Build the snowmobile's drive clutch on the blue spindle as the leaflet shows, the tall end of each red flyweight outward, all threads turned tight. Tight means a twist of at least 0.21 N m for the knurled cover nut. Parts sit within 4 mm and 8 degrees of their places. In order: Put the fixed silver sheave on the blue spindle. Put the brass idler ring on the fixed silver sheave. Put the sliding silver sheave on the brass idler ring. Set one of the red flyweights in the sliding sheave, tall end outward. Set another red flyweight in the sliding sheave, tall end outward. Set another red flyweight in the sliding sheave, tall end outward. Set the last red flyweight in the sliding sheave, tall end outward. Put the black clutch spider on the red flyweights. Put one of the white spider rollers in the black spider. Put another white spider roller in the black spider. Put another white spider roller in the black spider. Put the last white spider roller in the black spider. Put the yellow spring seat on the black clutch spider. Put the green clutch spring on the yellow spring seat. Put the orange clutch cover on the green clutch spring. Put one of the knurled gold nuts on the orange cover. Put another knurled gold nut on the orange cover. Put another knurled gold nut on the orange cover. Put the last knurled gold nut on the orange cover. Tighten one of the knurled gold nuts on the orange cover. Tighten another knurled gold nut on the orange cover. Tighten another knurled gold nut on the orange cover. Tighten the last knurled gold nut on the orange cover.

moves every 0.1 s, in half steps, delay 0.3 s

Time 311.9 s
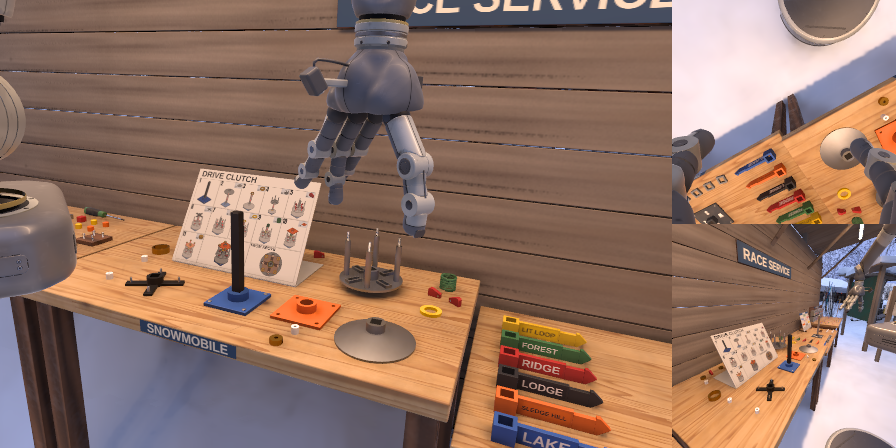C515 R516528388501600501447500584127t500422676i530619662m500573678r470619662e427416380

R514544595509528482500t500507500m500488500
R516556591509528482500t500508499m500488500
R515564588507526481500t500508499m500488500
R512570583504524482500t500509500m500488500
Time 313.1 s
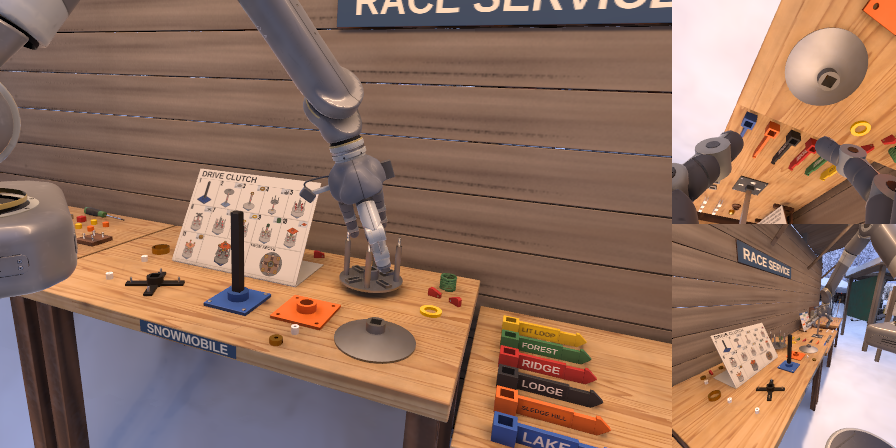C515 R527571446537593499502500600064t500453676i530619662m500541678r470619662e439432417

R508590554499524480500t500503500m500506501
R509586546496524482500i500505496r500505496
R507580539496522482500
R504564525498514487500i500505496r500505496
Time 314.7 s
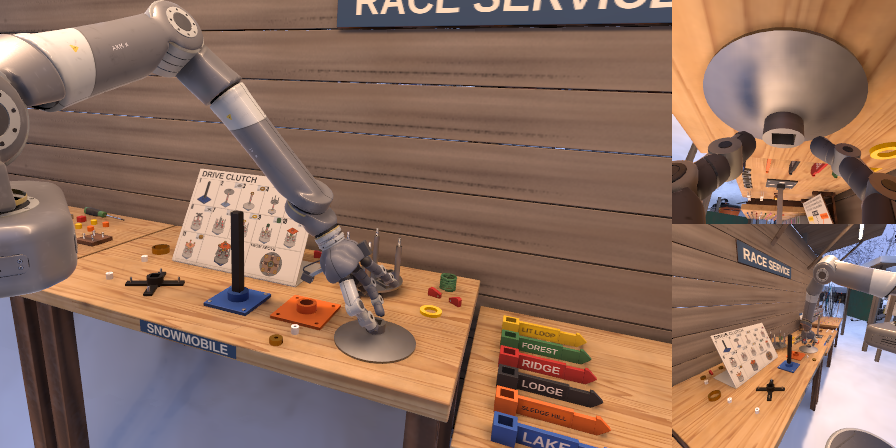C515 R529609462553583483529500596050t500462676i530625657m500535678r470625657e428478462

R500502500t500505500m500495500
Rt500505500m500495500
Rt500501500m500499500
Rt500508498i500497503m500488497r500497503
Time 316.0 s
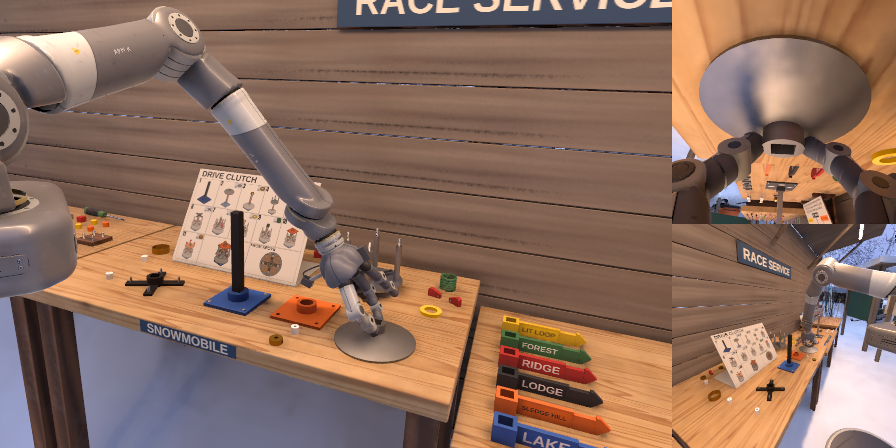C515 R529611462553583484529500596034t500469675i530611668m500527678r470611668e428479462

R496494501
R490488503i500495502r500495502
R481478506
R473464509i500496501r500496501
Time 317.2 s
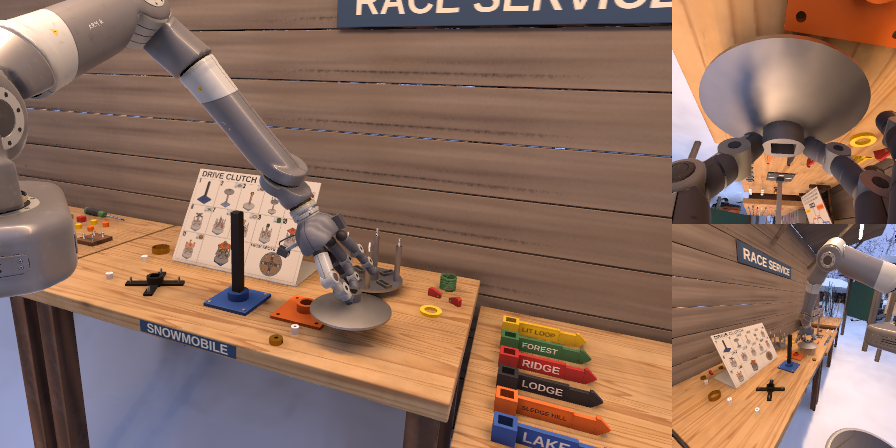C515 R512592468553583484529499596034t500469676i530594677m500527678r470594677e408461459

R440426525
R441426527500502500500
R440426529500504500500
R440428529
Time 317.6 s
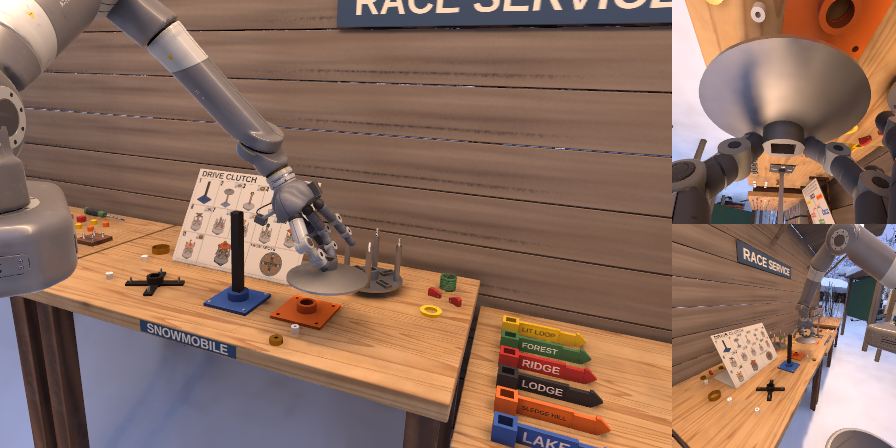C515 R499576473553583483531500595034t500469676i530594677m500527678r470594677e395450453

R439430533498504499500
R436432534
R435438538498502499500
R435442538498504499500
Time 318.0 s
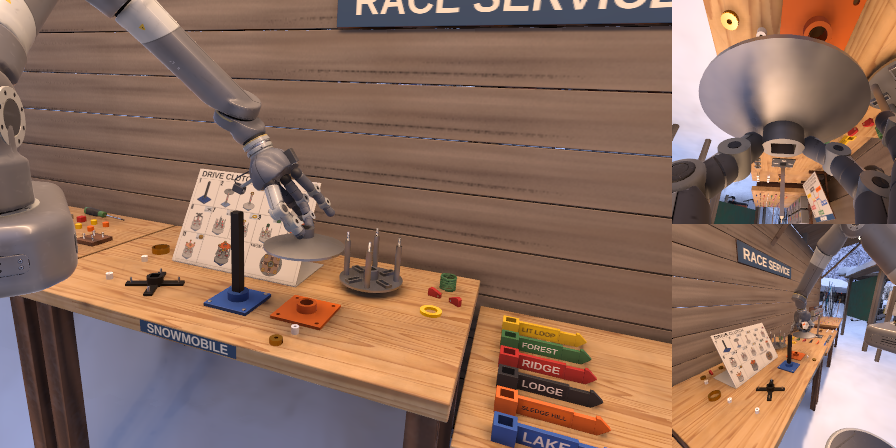C515 R486561480553583482533499595034t500469676i530594677m500527678r470594677e384442445

R432450541498504499500
R429458544500504500500
R427472548500504500500e464512500
R430488547500504500500
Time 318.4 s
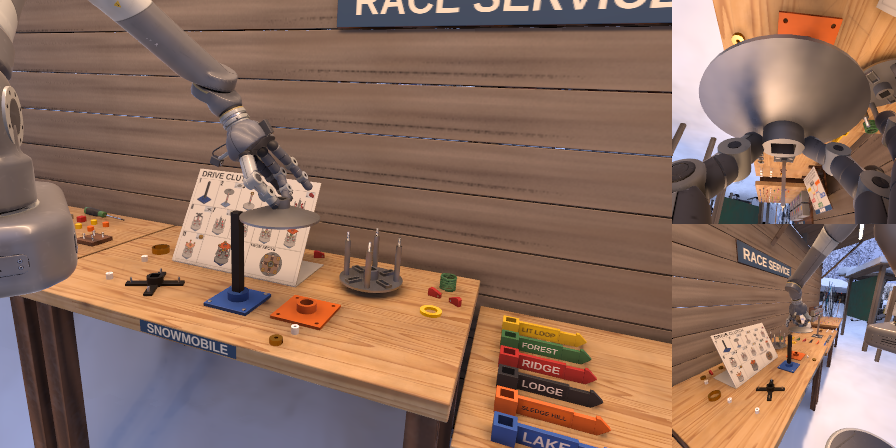C515 R471548488552583481535500594034t500469675i530594677m500527678r470594677e376439440

R438504541
R448514532500502500500
R462520522
R472520518
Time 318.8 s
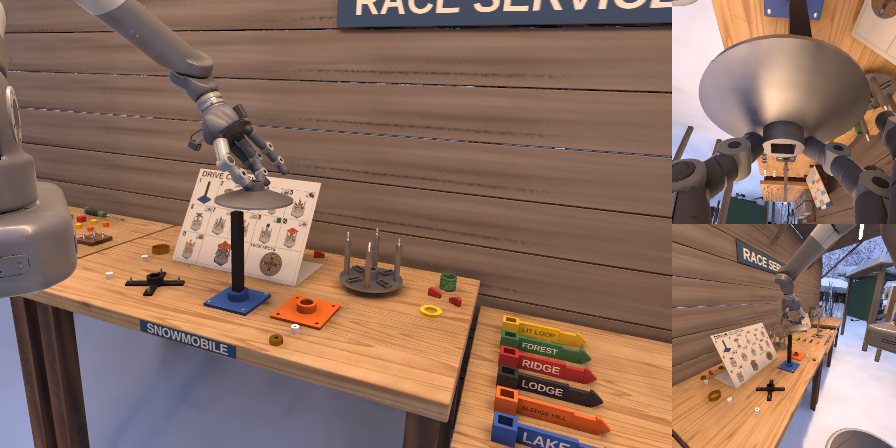C515 R456544498552583479537500593034t500469675i530594677m500527678r470594677e369442441

R484516509
R495508502500500500500
R500500500
hold
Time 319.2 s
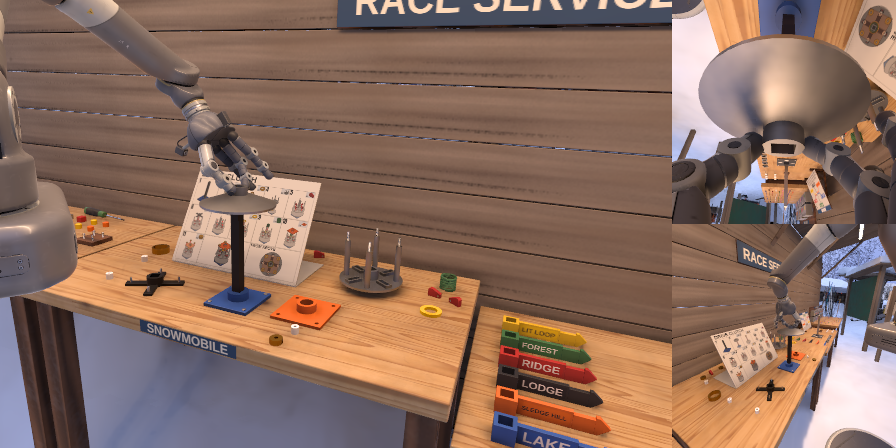C515 R448550503552583479538500592034t500469675i530594677m500527678r470594677e366446443

hold
hold
R499494497
hold
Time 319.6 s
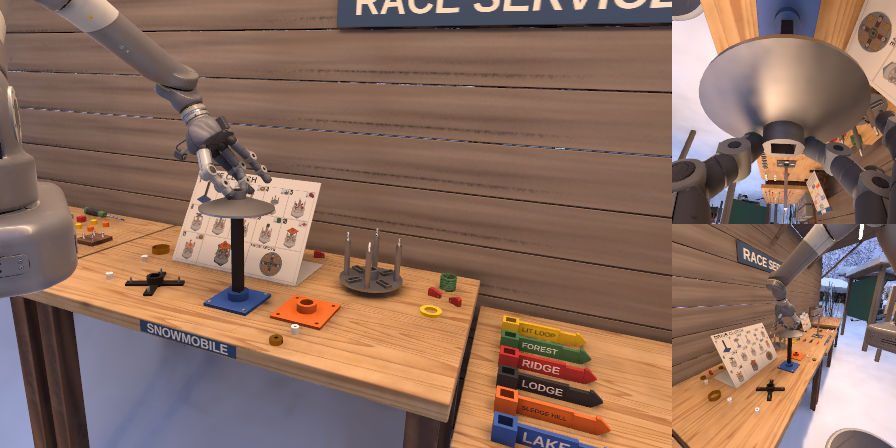C515 R448551504551583479538500592034t500469675i530594677m500527678r470594677e366447444

R499494497
R499492497
hold
hold
hold
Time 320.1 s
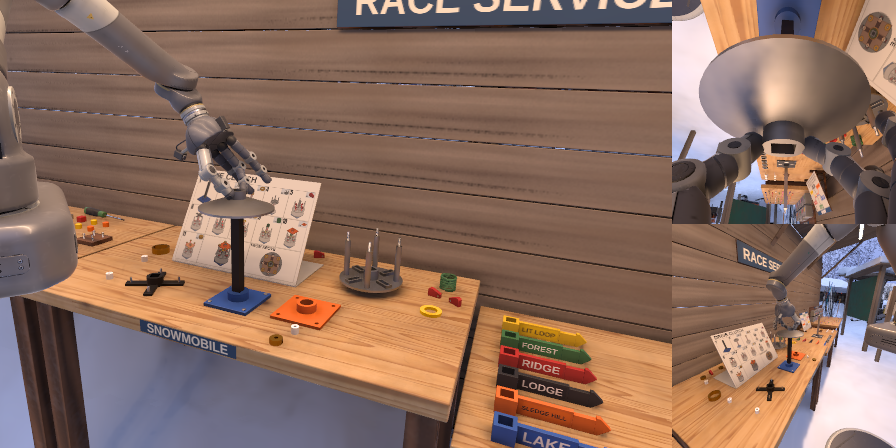C515 R448551503551583479538500592034t500469675i530594677m500527678r470594677e366446444

R498496499
R497496501501498498500
R497498501
R498500499
R499504497
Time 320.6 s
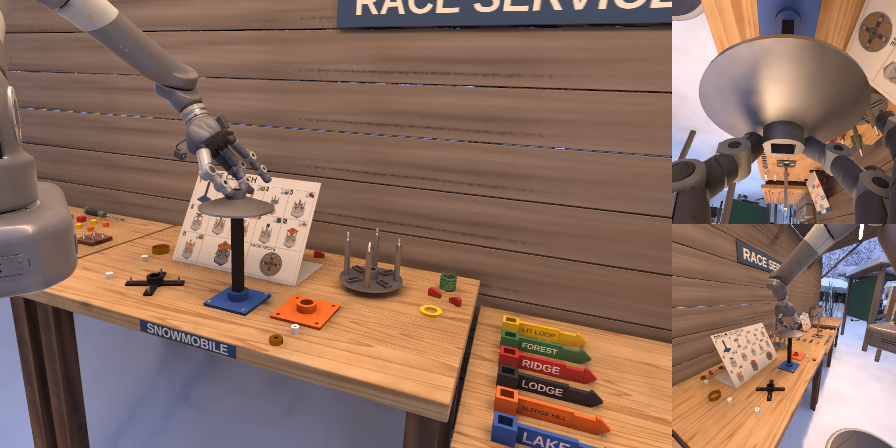C515 R448551503552583479538500592034t500469675i530594677m500527678r470594677e366446443

R501506498
R498510499
R498512499
R498506499
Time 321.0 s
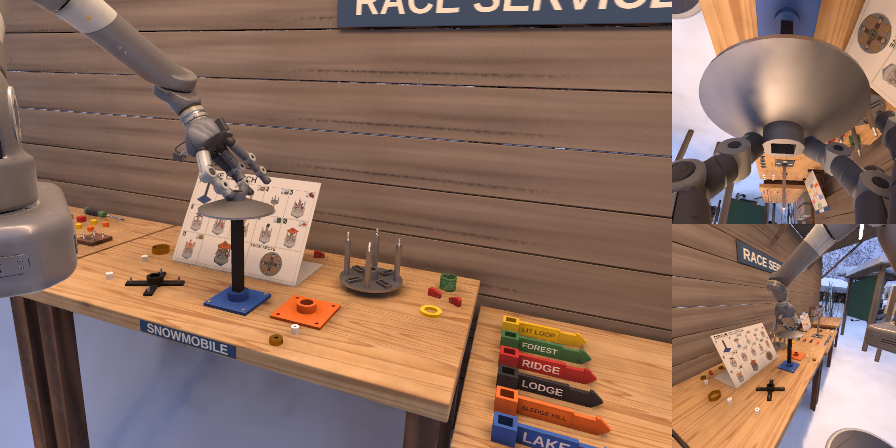C515 R448552503552583479537499593034t500469676i530594677m500527678r470594677e366447444

hold
hold
hold
hold
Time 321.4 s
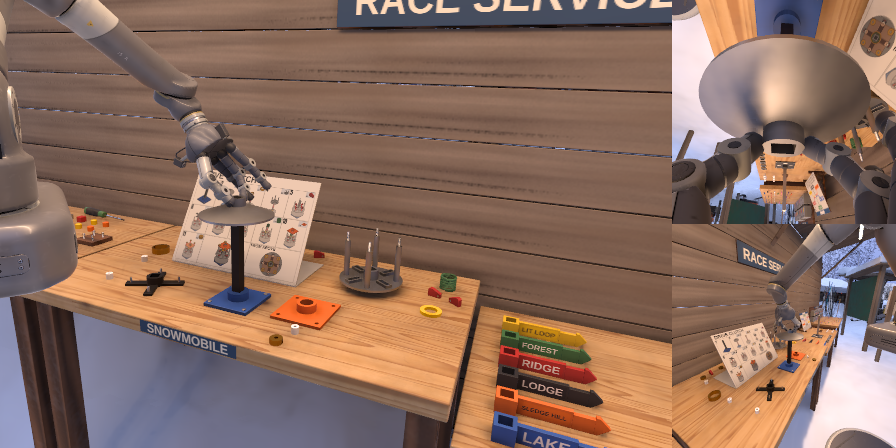C515 R448555503552583479538500593034t500469675i530594677m500527678r470594677e366449445

hold
R498494499
hold
hold
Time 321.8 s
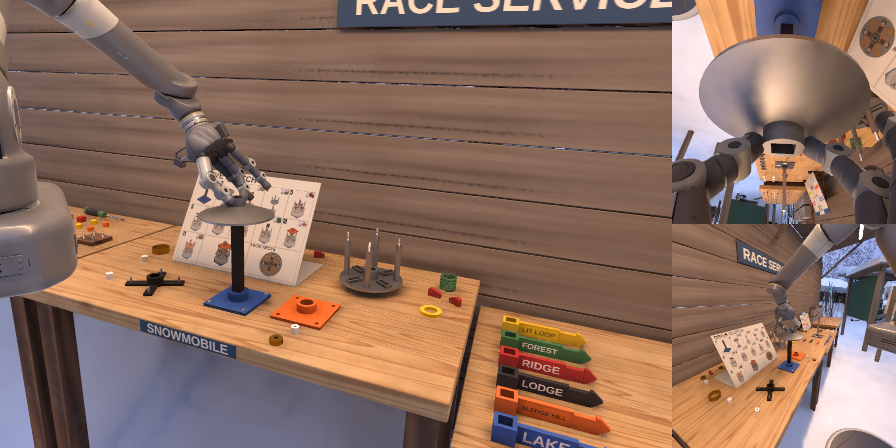C515 R448555503552583479537499593034t500469675i530594677m500527678r470594677e366448445

R498508499
R498524499
R498540499
R498554499
R498562499
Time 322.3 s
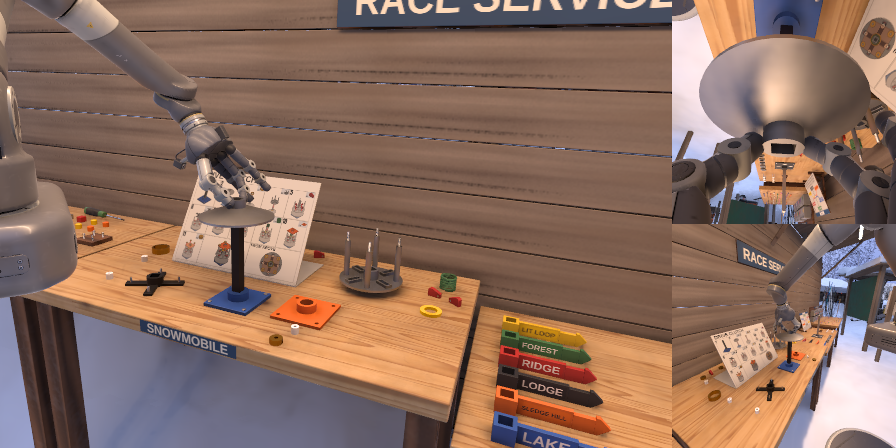C515 R447558503552583479537500593034t500469675i530594677m500527678r470594677e365450446

R498566499e495540526
R498566499e495542526
R498566499e499542525
R498564499e500542523
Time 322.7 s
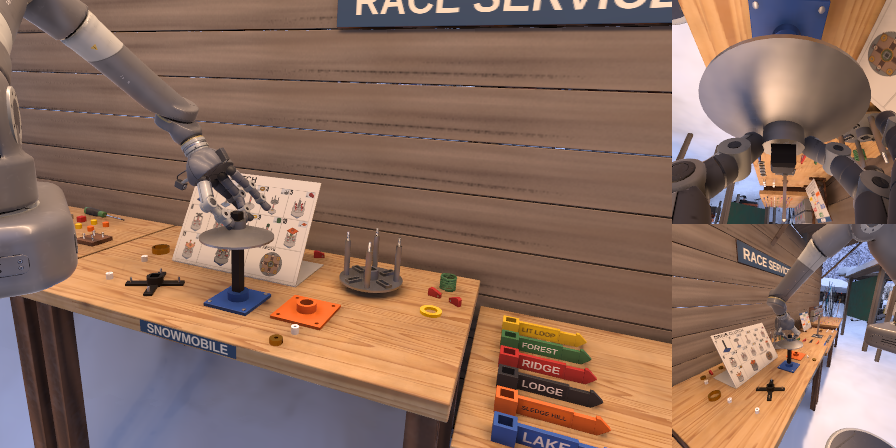C515 R448575503552583479538500593034t500469675i530594677m500527678r470594677e365458452

R498564499
R498562499
R498558499
R498546499
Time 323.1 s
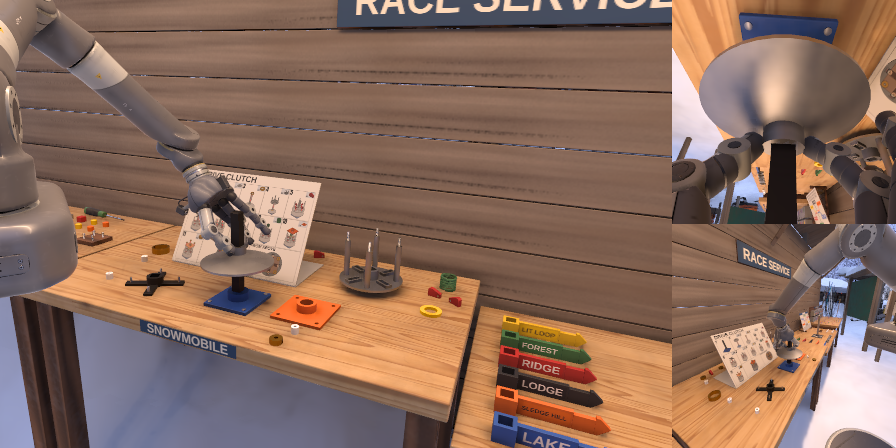C515 R448589503552583479538500593034t500469675i530594677m500527678r470594677e365468458

R496532499
R498520499
R498512499
R498504499
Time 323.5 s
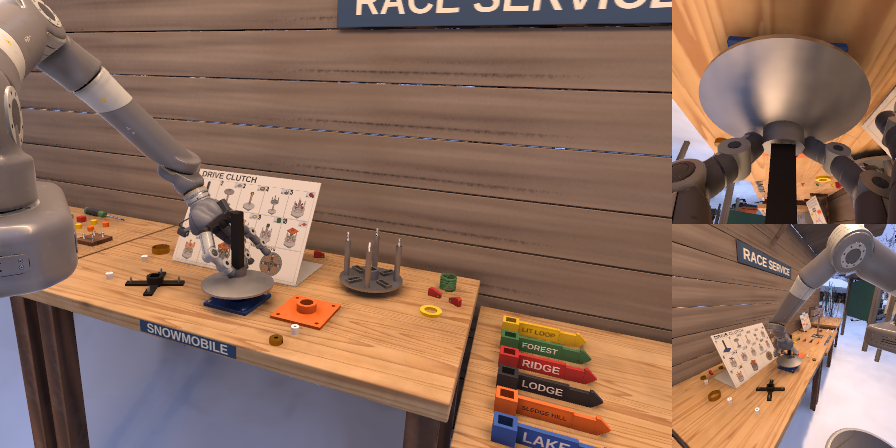C515 R448601503552583479538500593034t500469675i530594677m500527678r470594677e365476461

hold
hold
R498500499t500511497m500483495
Rt500499500m500499500
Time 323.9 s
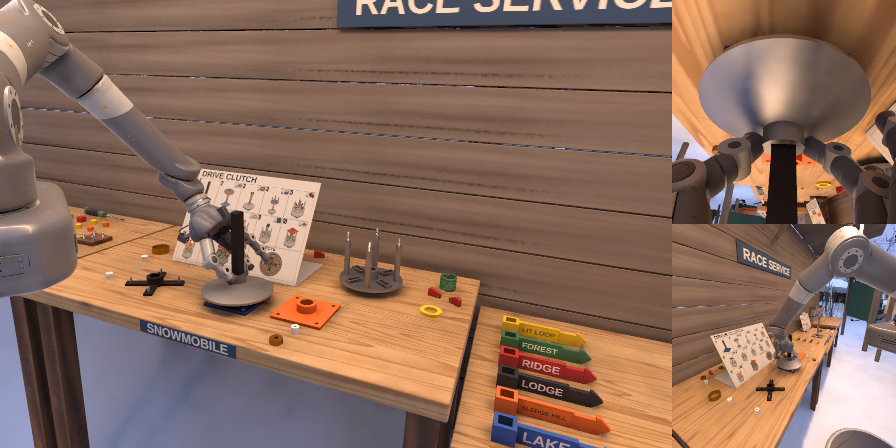C515 R447603503552583479538499593034t500469675i530594677m500527678r470594677e366478462

Rt500498500m500501500
R500500500t500497500m500502500
Rt500497500m500503500
Rt500492500i500509496m500508500r500509496
Rt500485500i500517491m500516500r500517491
R497498501t500488500i500518489r500518489
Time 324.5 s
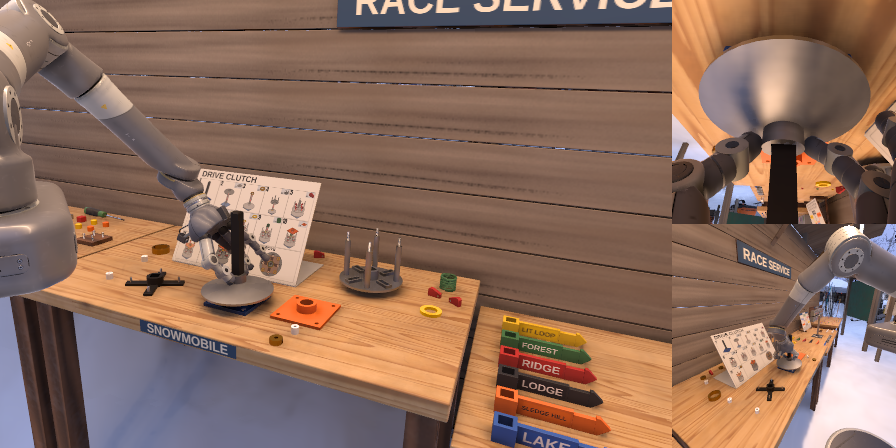C515 R447603503552583479538499593040t500466676i530594677m500530678r470594677e366478462

R478492507500494500500t500492500i500515490r500515490
R455484518500486500500i500514490r500514490
R430480530500470500500t500498500i500511492r500511492
R412482542500456500500
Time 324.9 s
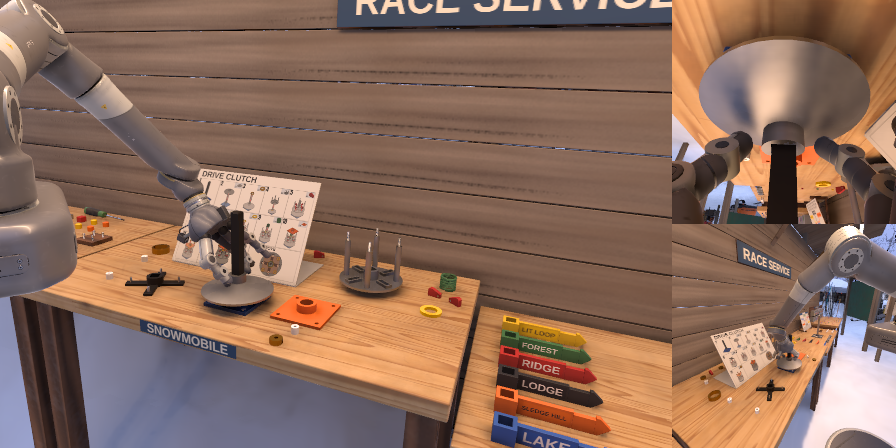C515 R447603504552583480537499593066t500454676i530611668m500544678r470611668e364477461

R400484553500452500500i500503497r500503497
R396488562500452500500
R398494569500454500500i500503497r500503497
R400496574502456501500i500504496r500504496e466508483
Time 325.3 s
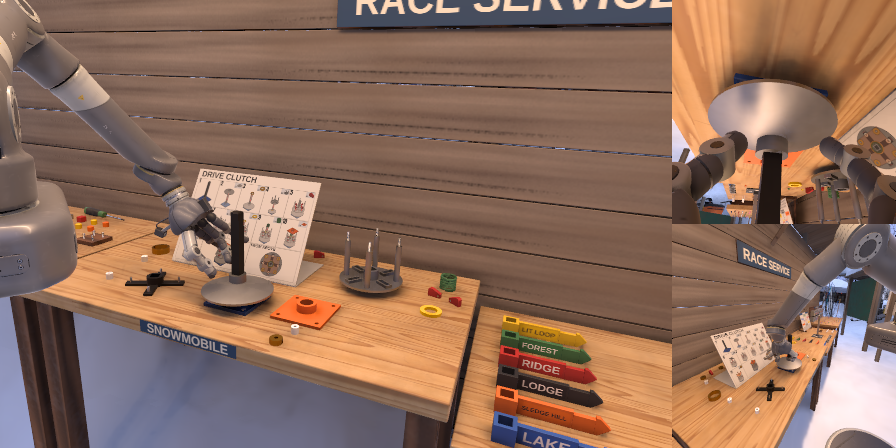C515 R430599512556583494512499599070t500452676i530623659m500546678r470623659e354472454

R405498580502458501500e473512488
R408502583502460501500e484520498
R413508587502460501500i500503497r500503497
R418510591502460501500
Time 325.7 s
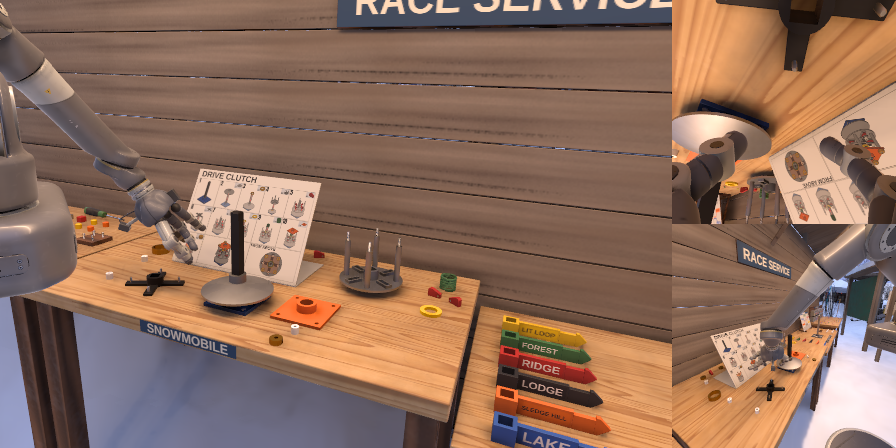C515 R407597528554583514477499597070t500452676i530622660m500546678r470622660e346473450

R423514595502458501500
R429516600501456503500
R435520602501454503500i500503497r500503497
R443524603502452501500
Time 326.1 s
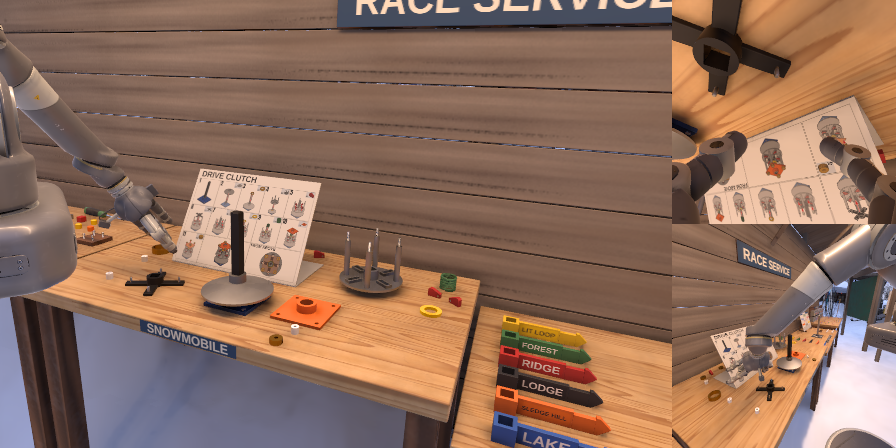C515 R387599549548583530448499586070t500452676i530621660m500546678r470621660e346480453

R452528597501450503500
R465530589501450503500i500503497r500503497
R485528569503464503500
R500526547503480503500i500503497r500503497
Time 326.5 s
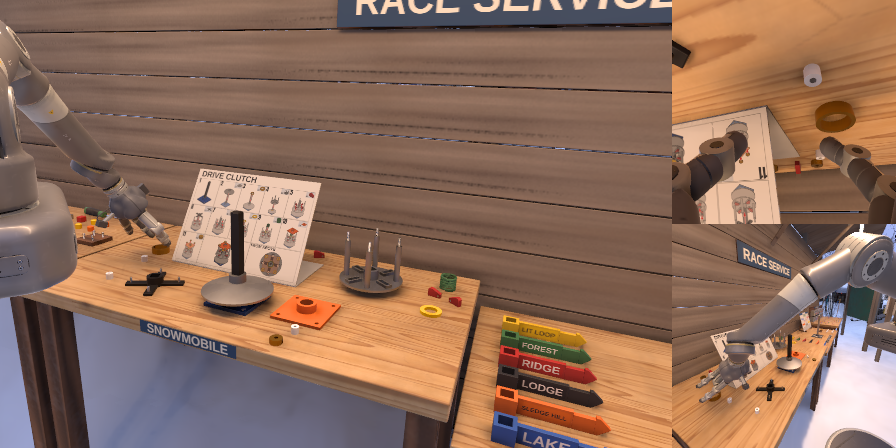C515 R372604571534583544421499562070t500452676i530620661m500546678r470620661e355491461

R504516525i500503497r500503497
Ri500506494r500506494
hold
hold
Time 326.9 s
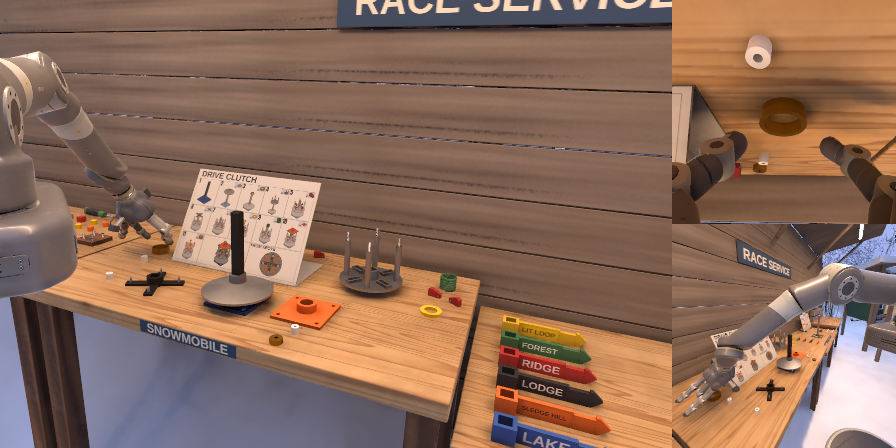C515 R369610585523583551410498543070t500452676i530618663m500546678r470618663e364501466

hold
hold
hold
R502500501
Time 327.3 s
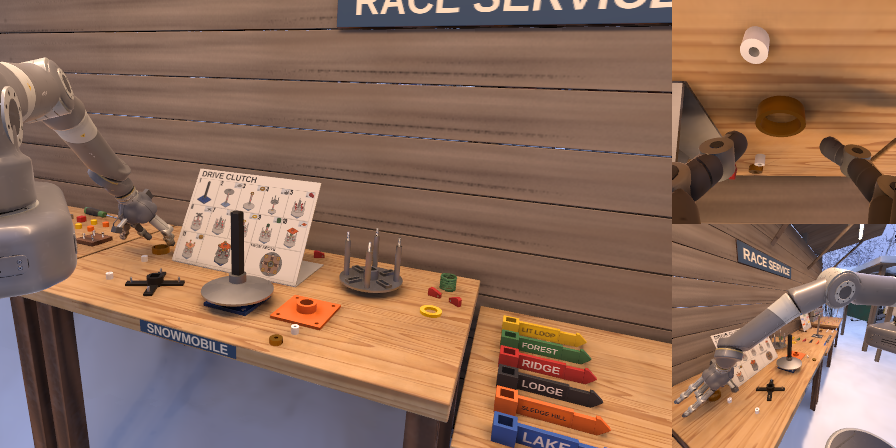C515 R369610585522583551410498543070t500452676i530619662m500546678r470619662e364501466

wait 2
R501500498
hold
R502506501t500505500m500495500
R503516499
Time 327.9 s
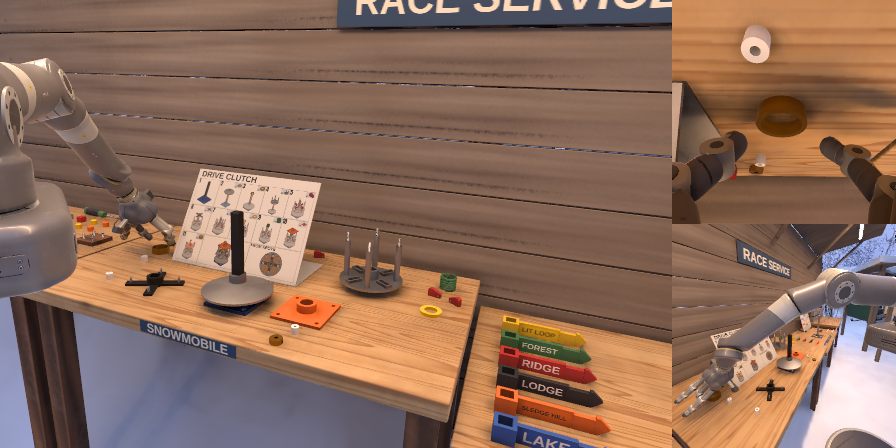C515 R369611585522583551410498543070t500452676i530619662m500546678r470619662e365501466

R503524499t500505500m500495500
R500524500t500505500m500495500
R501520498t500505500m500495500
R500512500t500505500m500495500
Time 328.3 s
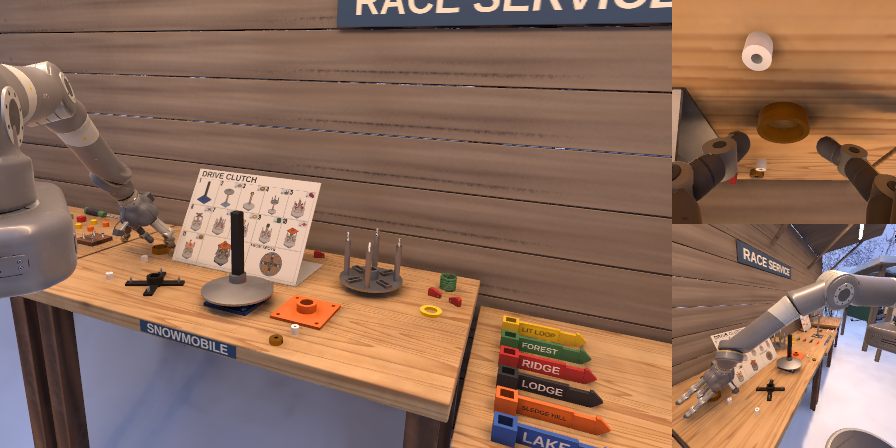C515 R370614585522583551410498543061t500457676i530619662m500541678r470619662e365504466

R500506500t500505500m500495500
Rt500505500m500494500
Rt500505500m500499500
Rt500502500i500505495m500496499
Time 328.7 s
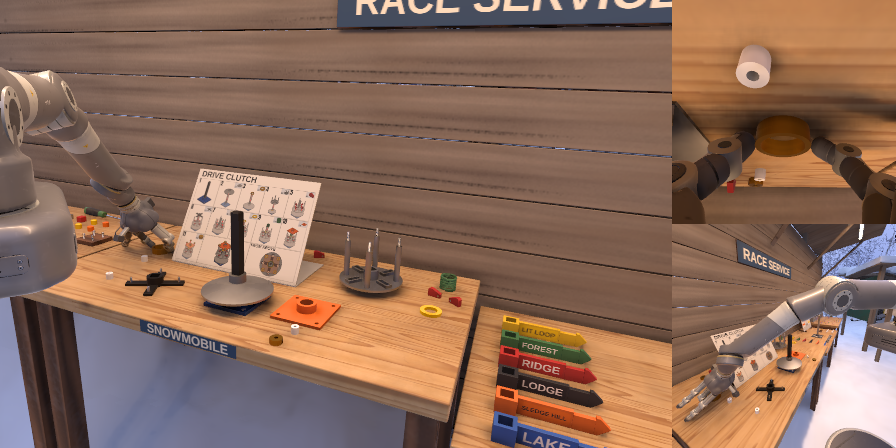C515 R370617585522583551410498543052t500461676i530619662m500536678r470619662e365507467

Rt500505499i500503497m500491498r500503497
Rt500508498i500498501m500486496r500498501
Ri500495504m500487497r500495504
Rt500509498i500495504m500487497r500495504
R495492492i500497502r500497502
R489476477i500497502r500498502
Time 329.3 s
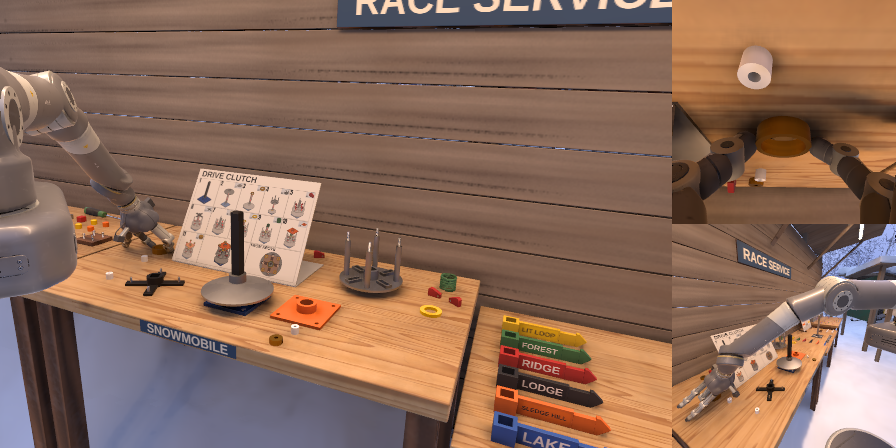C515 R370617585522583551410498543048t500462676i530614666m500534678r470614666e365507467

R491454461500504500500
R504436448500514500500i500496502r500498501
R525426439500528500500
R545420429498538499500i500495503
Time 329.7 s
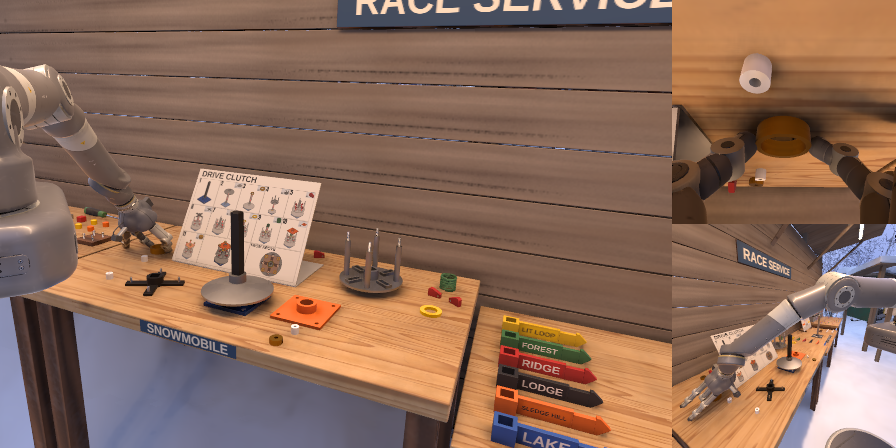C515 R368614582522583551410497543048t500463676i530610669m500534678r470610669e361497464

R562416425499542497500i500494503e463420457
R570416424499542497500e471426457
R575420423498540499500i500496502
R579424423498538499500i500495502
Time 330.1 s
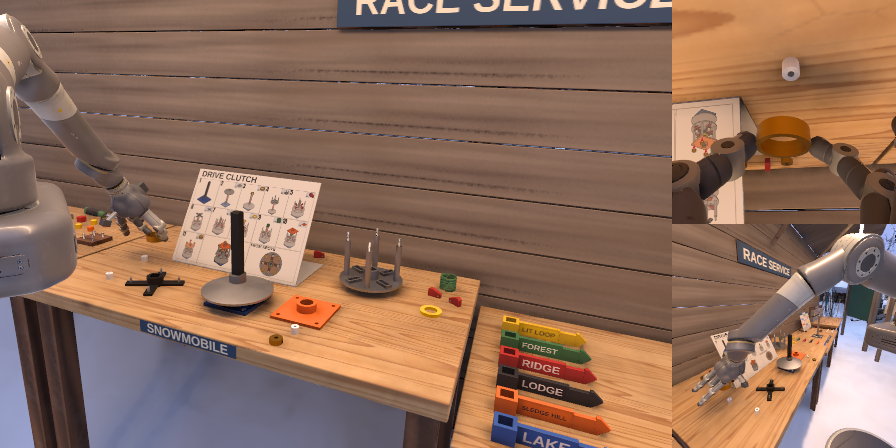C515 R375598567532583546421497561048t500463676i530605672m500534678r470603673e352478456

R583426419498538499500
R583430419498538499500
R586434421499536497500i500497501
R589436420499536497500
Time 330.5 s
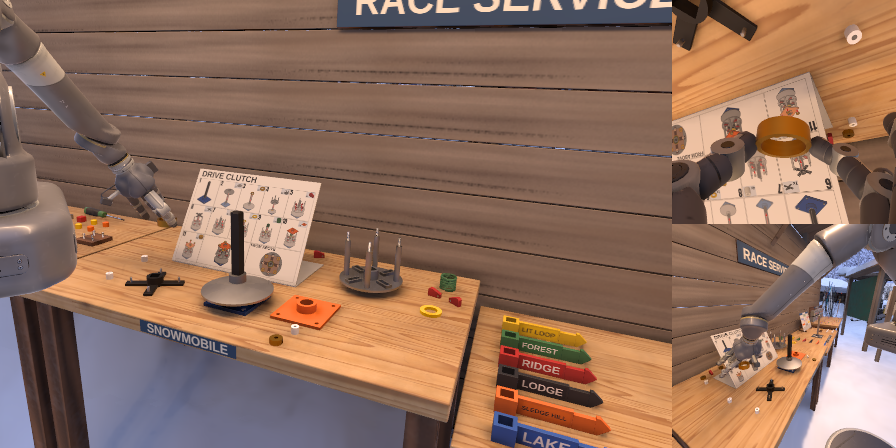C515 R392581550544583535442497581048t500463676i530598675m500534678r470603674e351461447

R589440420498538499500
R593444419498538499500e516462478
R597450420498540499500
R595456420498544499500
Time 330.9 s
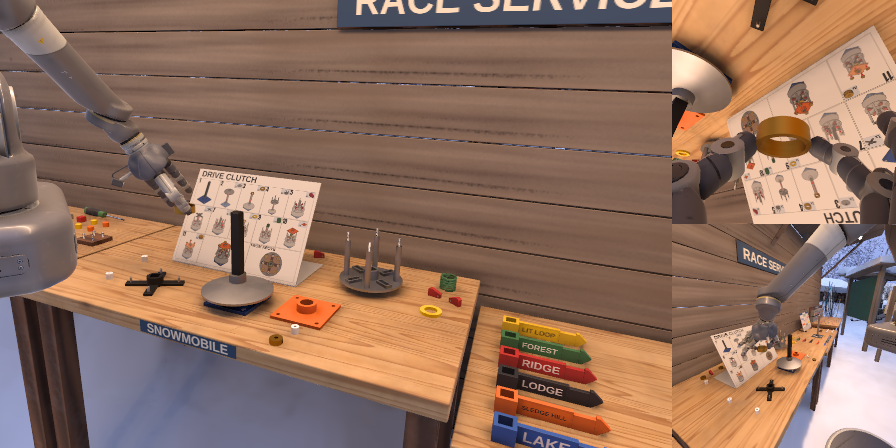C515 R411566532551583522465497594048t500463676i530595676m500534678r470603674e355449439

R596468424498546499500
R596480431498548499500
R581496447499540497500
R559514466499524497500
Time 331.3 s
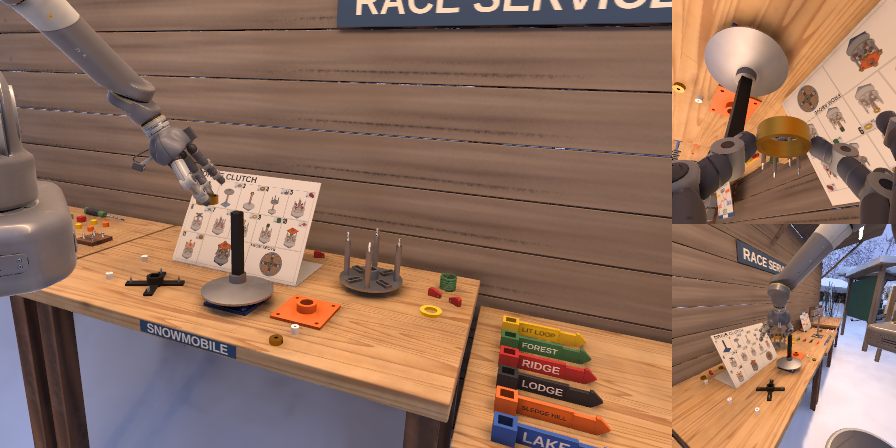C515 R431556514555583505496497600048t500463676i530594676m500534678r470603674e360442437

R536518483498510499500
R515508495
hold
hold
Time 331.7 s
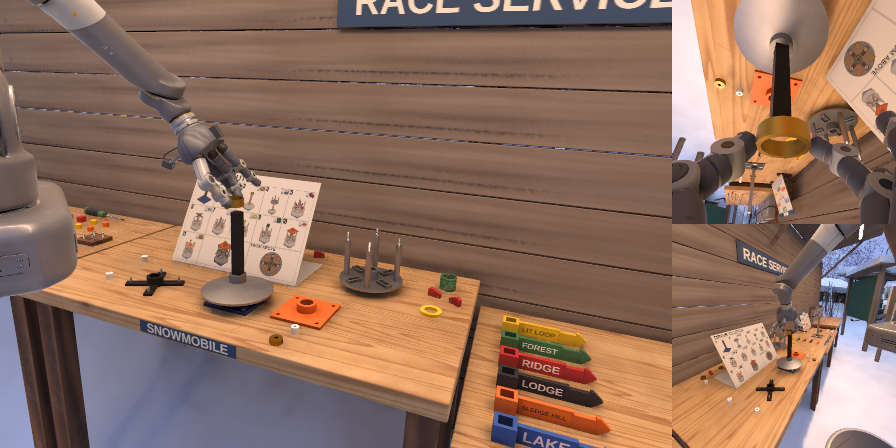C515 R447557503555583491520498598048t500463676i530594676m500534678r470603674e365444441

hold
hold
R500504500
R500510500
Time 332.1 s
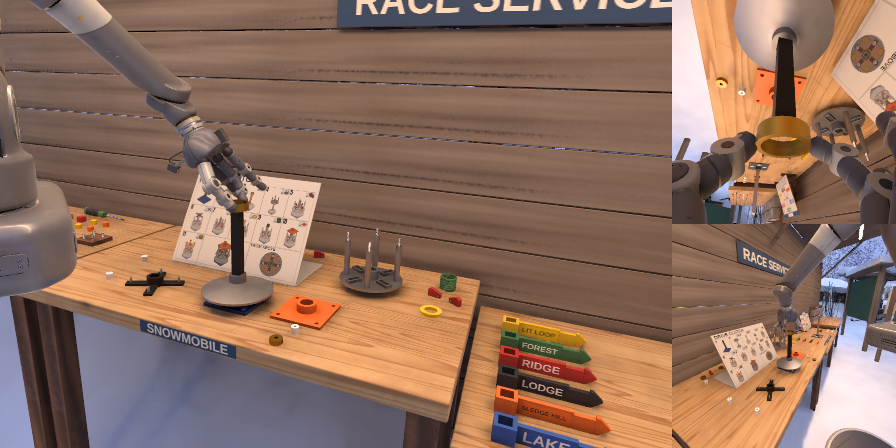C515 R448558503555583490520498598048t500463676i530594676m500534678r470603674e365444441

R500516500
R500520500
R498524499
R498532499
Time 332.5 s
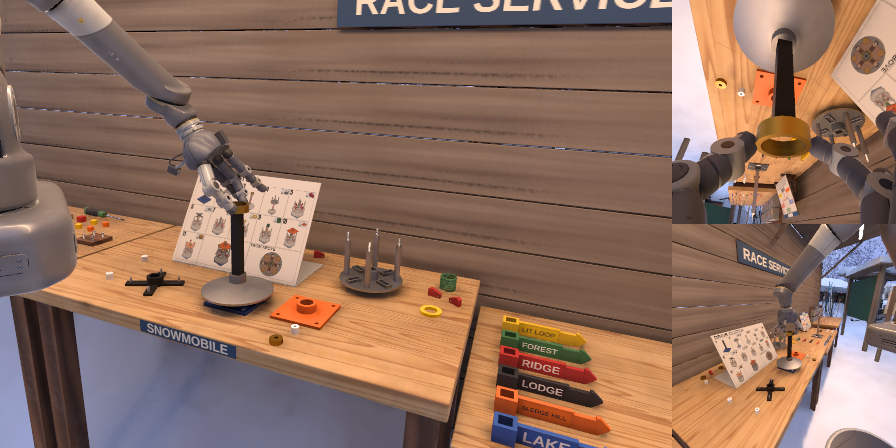C515 R448560503555583490520498598048t500463676i530594676m500534678r470603674e365446443

R501546498e492532523
R503560499e492542527
R500568500500500500500e497544531
R500572500e500544530
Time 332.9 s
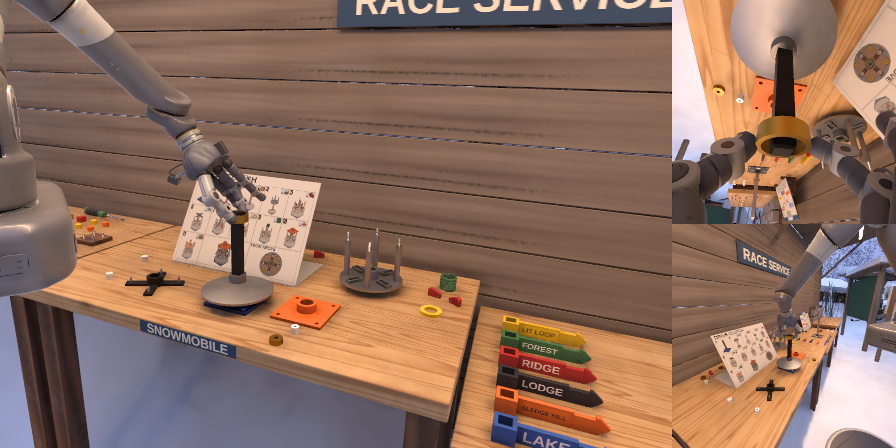C515 R448568503555583490520498598048t500463676i530594676m500534678r470603674e364450446

R498572499
R499570497
R500560500
R500550500
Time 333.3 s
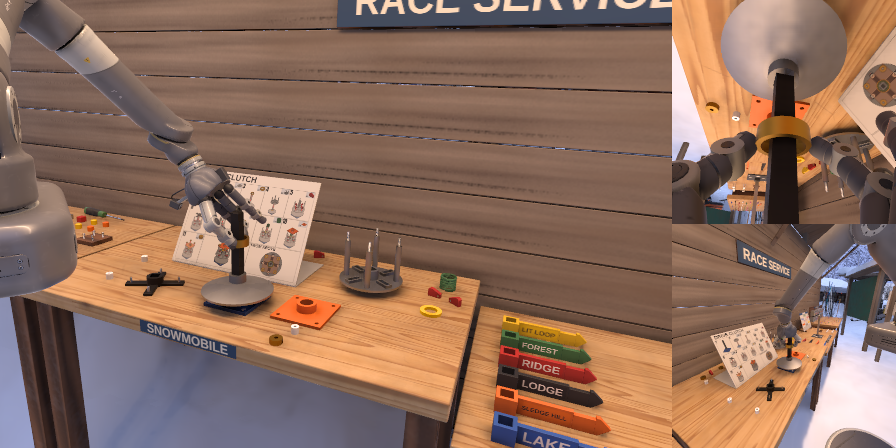C515 R448584503555583490521499598048t500463676i530594676m500534678r470603674e363461453

R500536500
R501524498
R498518499
R498518499
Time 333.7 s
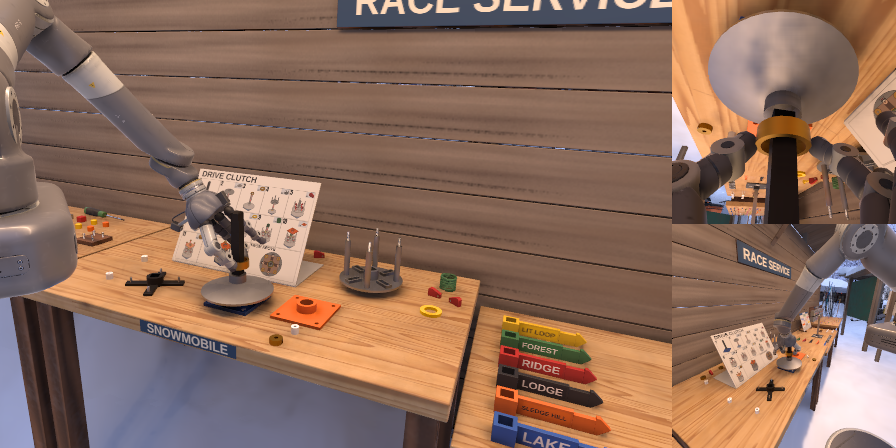C515 R448596503555583490520498598048t500463676i530594676m500534678r470603674e363469457

R500518500
R500516500
R500516500
R500516500
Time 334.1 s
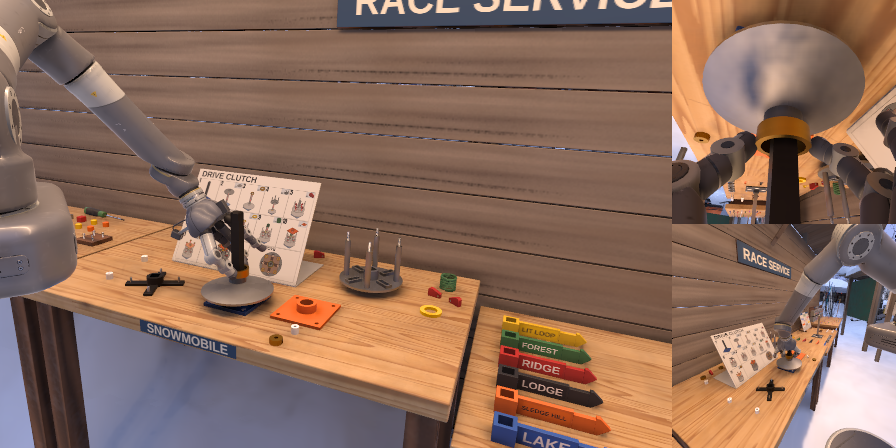C515 R448600503555583490520498598048t500463676i530594676m500534678r470603674e364472459

hold
hold
hold
hold
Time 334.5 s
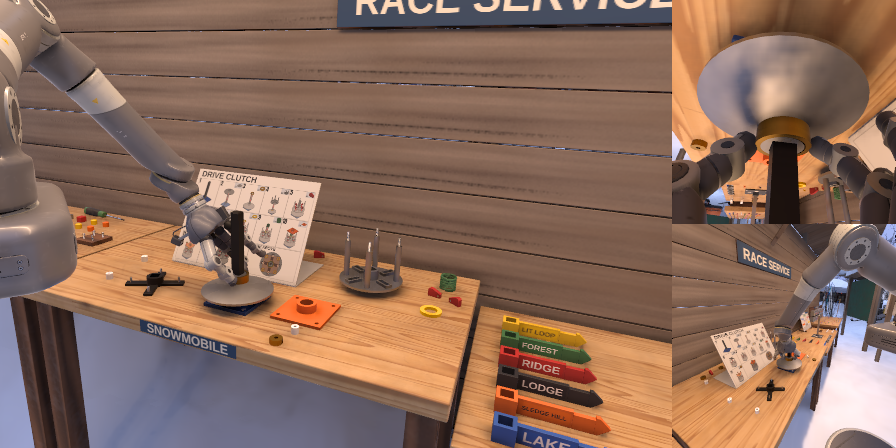C515 R448603503555583490520498598048t500463676i530594676m500534678r470603674e364474459

R502502501t500504499m500494499r500503498
Rt500501500m500499500r500501500
Rt500499500m500502500
R500500500t500497500m500503500
Rt500496500m500504500r500500501
Rt500493500i500509496m500508500r500506496
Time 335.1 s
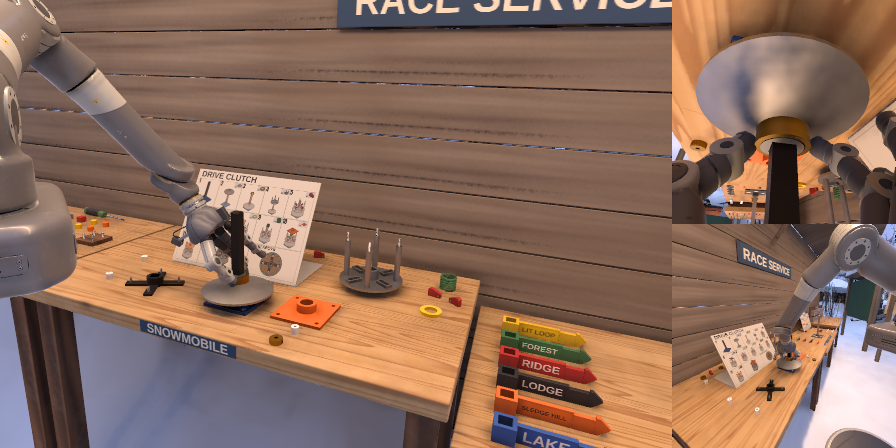C515 R448603503555583490520498598050t500461676i530594676m500535678r470603674e364474460

Ri500519490r500514491
R500496500t500496500i500520488r500515490
R494482500i500516489r500512491
R487468502i500512490r500508493
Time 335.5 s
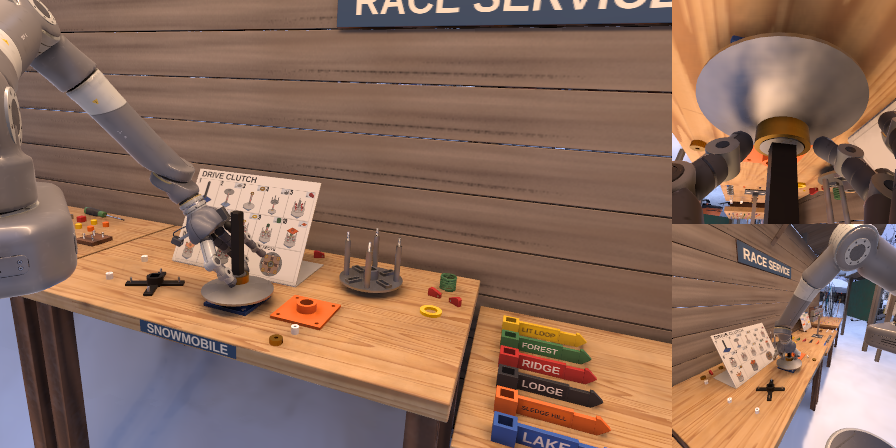C515 R448603503555583490520498598063t500456676i530603672m500542678r470609670e364474460

R489476502i500509493
Rr500505496
Ri500503498
hold
